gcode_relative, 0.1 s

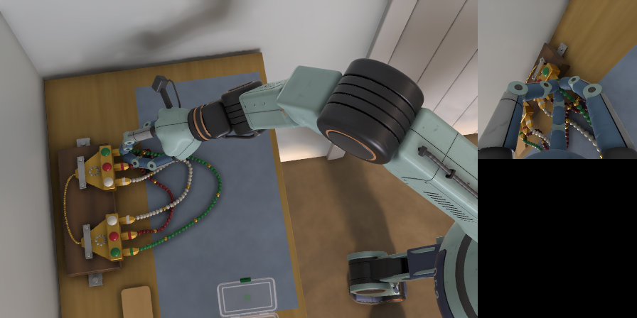R 579 -300 39, 87 4 -50, -50 -2 -87, 3, tips 0 -6 141, 8 7 147, -8 8 148. Base. Camera 430 125 1299, -4 -29 -96, -99 10 1

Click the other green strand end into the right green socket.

G91 G1 X-3.8 Y-0.3 Z0.0 A0.0 B0.0 C0.0 S52.2
M100 (base) 0.4 -0.1 0.0
